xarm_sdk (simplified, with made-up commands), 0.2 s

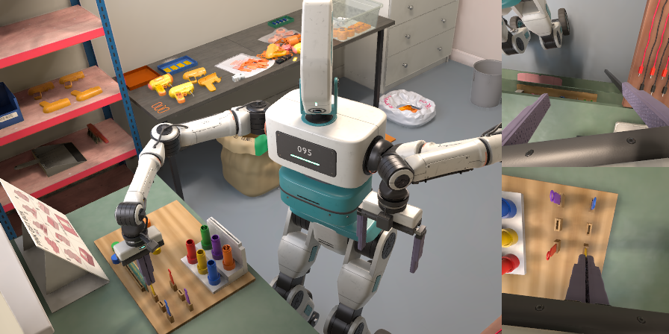R 590 -265 103, 0 0 -100, 96 -28 0, 2. L 289 333 285, 0 0 -100, 0 100 0, 128. Base. Camera 1161 690 1259, -60 -53 -60, -61 79 -9
right.set_servo_cartesian([590.1, -264.7, 103.2, -179.9, 0.1, 73.9])
right.set_gripper_position(11)
left.set_servo_cartesian([288.9, 332.7, 284.6, -180.0, 0.0, -179.9])
left.set_gripper_position(850)
base.move(0.0, 0.0, 0.0)

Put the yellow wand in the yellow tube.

right.set_servo_cartesian([590.1, -264.7, 115.3, -180.0, 0.0, 73.8])
right.set_gripper_position(0)
left.set_servo_cartesian([289.2, 332.8, 284.3, -180.0, 0.0, -179.9])
base.move(-0.1, 0.0, 0.0)
